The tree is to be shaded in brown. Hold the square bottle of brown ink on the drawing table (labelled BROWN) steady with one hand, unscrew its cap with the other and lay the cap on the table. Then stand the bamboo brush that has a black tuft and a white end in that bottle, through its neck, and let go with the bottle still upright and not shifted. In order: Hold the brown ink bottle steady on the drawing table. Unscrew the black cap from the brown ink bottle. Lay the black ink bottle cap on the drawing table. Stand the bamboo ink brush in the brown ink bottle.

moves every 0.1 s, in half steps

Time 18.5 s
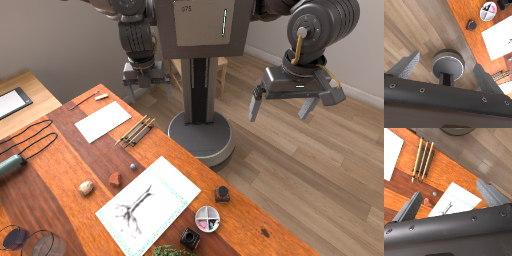C552 R467612373500600500600500505110e410524387 L552588331500600500400500495110e578516391

hold
R508508489501508494500 L495510497500510500500
R523522469502522483500 L487526491501524503500
R537540447503538472500 L477546483500540504500
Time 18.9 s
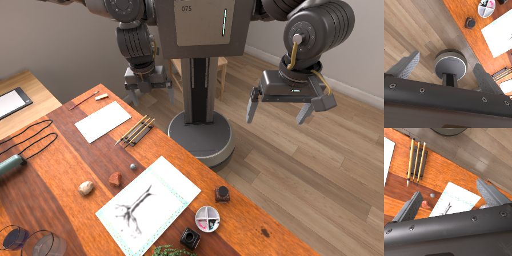C552 R470615369508600501600492494110e408527386 L550591330499600500400499507110e577518390

R548550431506550463500 L471560478500556504500
R555554423512556456500 L468570476499566506500
R560554418516558454460 L464574474498572508460e489554465
R560554417520558454500 L464576474498574508460e487560466
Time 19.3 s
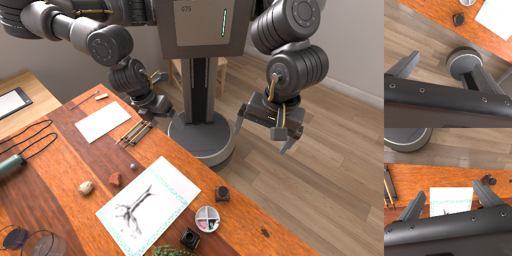C552 R482627353538592501582467454089e402545380 L543606325495600502416494553109e575526384

R561550415525556454500 L464578474496574507460e481560467
R560546414530552453500 L464576474495574509460e479560471
R560544414534550453500 L461576475494574511468e477564472
R561540412538548455500 L463574476494570508500e472564476
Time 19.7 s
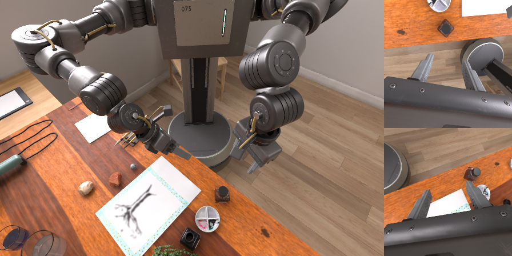C552 R495637334566575501546461420070e401567375 L535623319489599503456492590055e570539377

R561534412541544454500 L467570478492566507500e472562480
R558534417542538455500 L470564479492562507500e470560484
R551538425543532457500 L475556480494554508500
R542540439538526463500 L477548483494546508500
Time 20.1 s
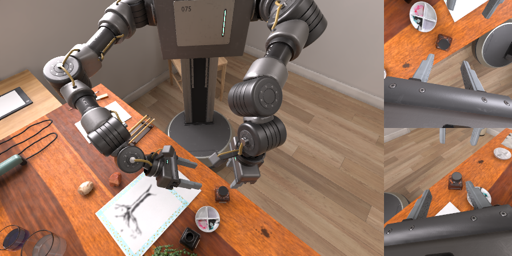C552 R506644318586551501513481403070e410588371 L529636315485599504498496600055e563552374

R533544456535522469500 L480542487493540505500
R524540472529516475500 L483534489494534503500
R512536486522512480500 L485526490496526503500
R505526496514508487500 L490518493496516503500e485528499
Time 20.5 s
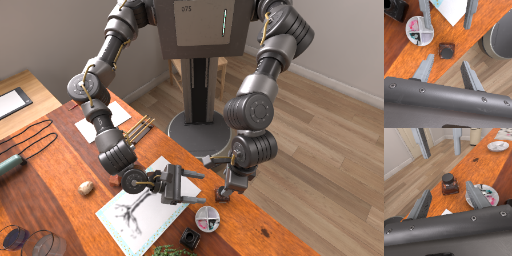C552 R510653312593536500500499400070e420602371 L525643312484599504521499598055e559559373

L495508497e497516496
Le500504500
L502498501500500500500
hold
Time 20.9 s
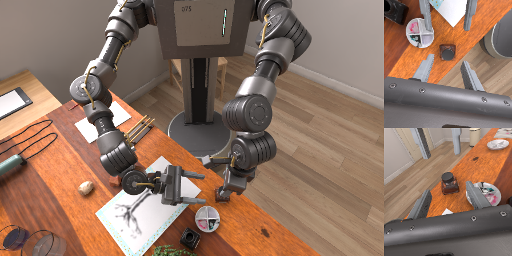C552 R510654312594535500500500400070e420605371 L525644312483598504523500597055e558561373

R500500500500500500496 L500500500500500500486
R514510499 L499514502
R538524502 L501534503
R555534502 L501546503
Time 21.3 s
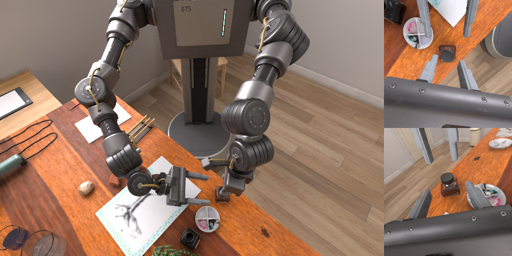C552 R515657312594534500500500400070e424606371 L525648312483599504523500597041e558563372

R558538502 L502548501
R552532501 L500542500
R542526502 L499536502
R531520501 L500526500
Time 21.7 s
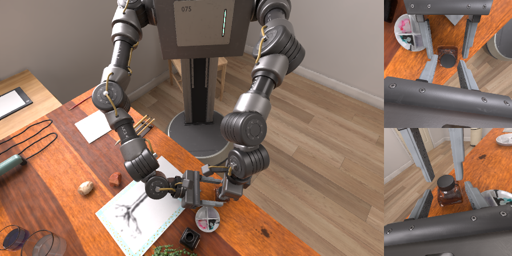C552 R525663313594534500500500400066e435610370 L525657313483598504523500597041e558570372

R522514501 L500520500
R513508500 L500510500
hold
hold
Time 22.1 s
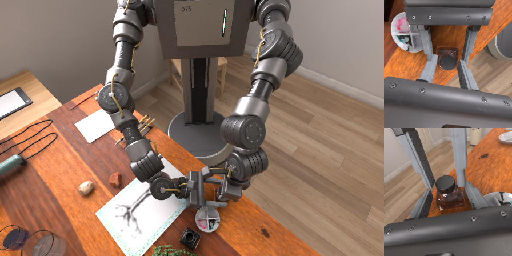C552 R528665313594535500500500400066e439611371 L525659313483598504523500597041e557572372

R498498499500500500460 L500500500500500500460
R500500500500500500460 L500500500
R500500500500500500460
R500500500500500500460
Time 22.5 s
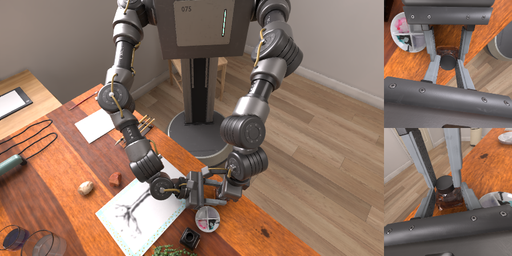C552 R527665312594534500500500400050e439611371 L525659313483598504523500597032e557572372

R500500500500500500490
R500500500500500500490
R500500500500500500490
hold
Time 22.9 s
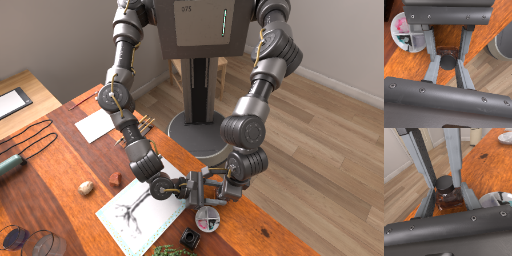C552 R527665312594534500500500400050e439611370 L525659313483599504523500597031e557572372

hold
hold
hold
L500498500500480500500
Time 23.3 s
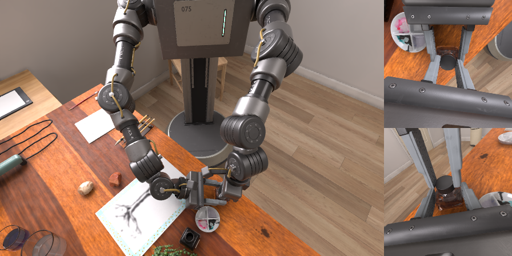C552 R527665312594534500500500400050e439611370 L525659313483599504521500598031e557572372

L500498500500458500500
L501500498500428500500
R502500501500502500500 L501500498500408500500
R502500501 L501500498500398500500e535500494
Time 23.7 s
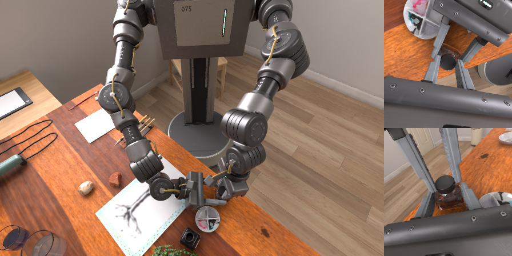C552 R527665312594534500500500400050e439611370 L525659312484599494467500594031e563572371

L501500498500398500500
L501500498499398502500
L500500500499398502500
L500500500500398500500
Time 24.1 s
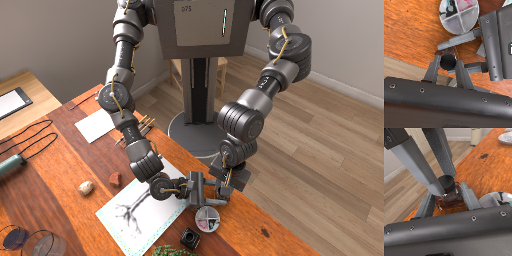C552 R527665312594534500500500400050e439611370 L525659312492598484411500546031e566574370

L498500499500398500500
L498500499499398502500
L500500500499402502500
L500500500499420502500
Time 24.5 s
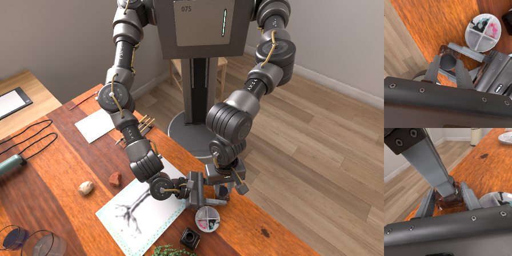C552 R527665312594535500500500400050e439611370 L525658312504598483403500476031e558578372

L500500500500444500510
L498500499500470500509
hold
hold
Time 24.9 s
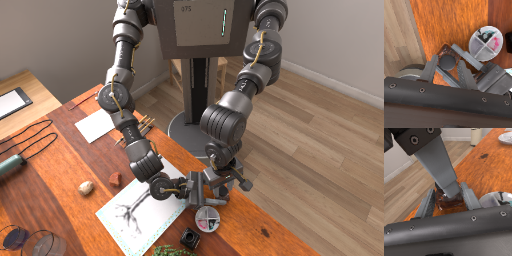C552 R527665313594534500500500400050e439611370 L525658312508598484409500458040e550579374

L500500500500504500500
L500500500500520500500
L500498500500542500500e544484490
L503498499500568500500
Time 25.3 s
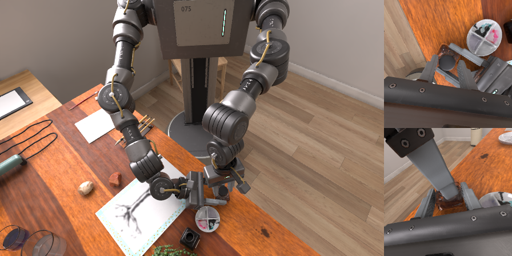C552 R527665313594534500500500400050e439611371 L525658312504598483403501478040e554578372

L500498500500590500500
L500500500500600500500
L500500500500602500500
L500498500502602501500
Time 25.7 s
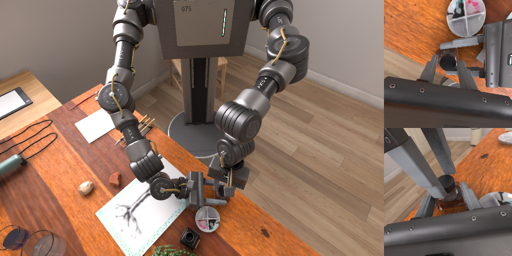C552 R527665313594534500500500400050e439611371 L525658312492598485413501549040e565575371

L499498502502602501500e511478497
L497500501500602500500
L500500500500602500500
L500500500500602500500
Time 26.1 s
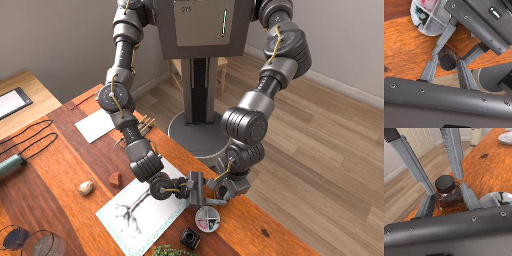C552 R527665313594534500500500400050e439611370 L525658312484599495469500595040e564571371

L500500500500598500500
L500500500500580500500
L500500500500556500460
L500500500500530500500
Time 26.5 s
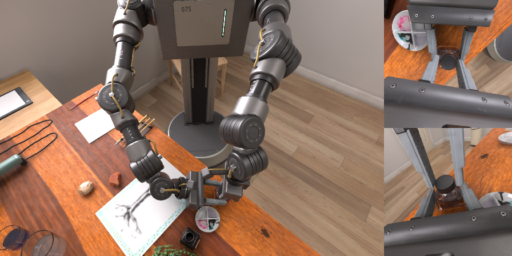C552 R527665312594534500500500400050e439611370 L525658313483599504521500598032e557572372

hold
hold
L500500500499496502500
L500500500499480502500
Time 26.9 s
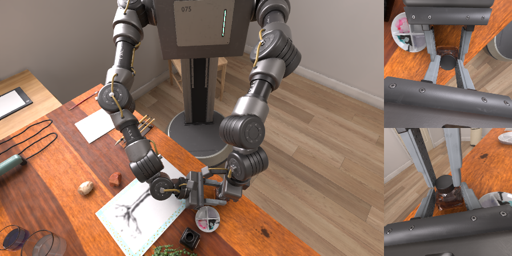C552 R527665312594535500500500400050e439611370 L525658313483598504521500598031e557573372

L501500498500458500500
L501502498500430500500e534492496
L501502498500410500500
L501502498500400500500
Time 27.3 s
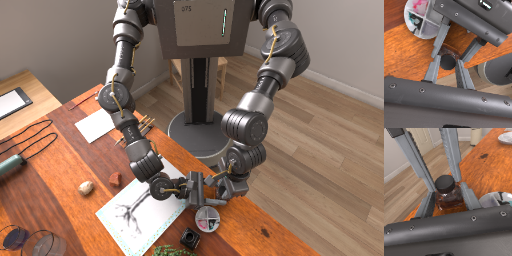C552 R527665312594534500500500400050e439611370 L525658312484599495467500595031e563571371

L501500498500398500500
L501500498500396500500
L501502498500398500500
L500500500499398502500
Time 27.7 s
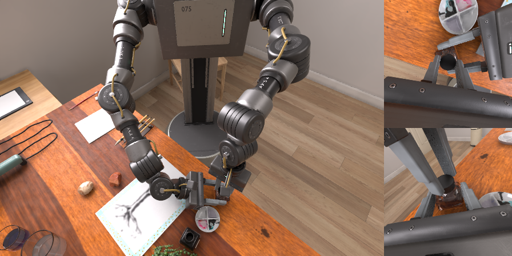C552 R527665312594534500500500400050e439611371 L525658312492599485412500547031e566574370

L500502500499396502500e476512503
Re500500500 L498502499500398500500
L498502499500402500500
L500502500500420500500
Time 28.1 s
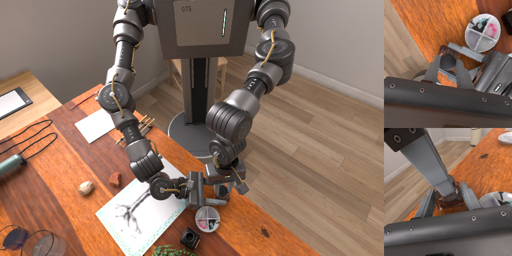C552 R527665313594534500500500400050e439612371 L525658312504599483403500476031e557578372

L498502499500444500510
L500502500500470500509
hold
hold
